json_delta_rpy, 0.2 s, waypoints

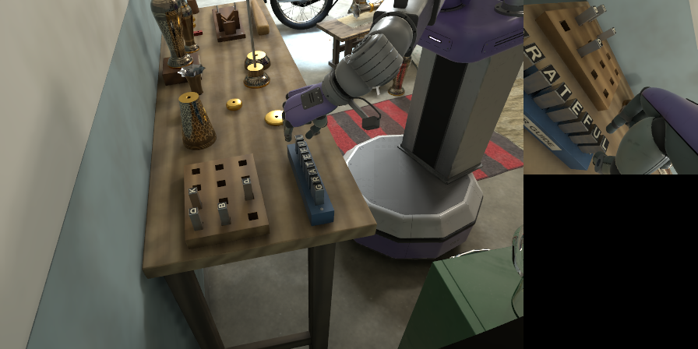R 655 243 80, -12 -41 -91, 94 -34 2, 10, tips 16 27 122, 16 71 123, 7 33 75, -8 29 68, -17 31 59. Base. Camera 970 783 564, -27 -67 -69, -89 45 -9

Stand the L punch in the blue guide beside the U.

{"arm": {"position": {"x": -25.5, "y": -9.9, "z": 56.1}, "grip": 0.43, "thumb": {"thumb_x": -0.6, "thumb_y": -20.6, "thumb_z": -0.1}, "index": {"index_x": -0.6, "index_y": 21.2, "index_z": -1.6}, "middle": {"middle_x": -0.5, "middle_y": 2.5, "middle_z": 9.6}, "ring": {"ring_x": -1.0, "ring_y": 2.3, "ring_z": 7.1}, "little": {"little_x": -0.3, "little_y": 1.0, "little_z": 6.7}}, "base": {"forward": 0.0, "left": 0.1, "turn_left": 0.0}}
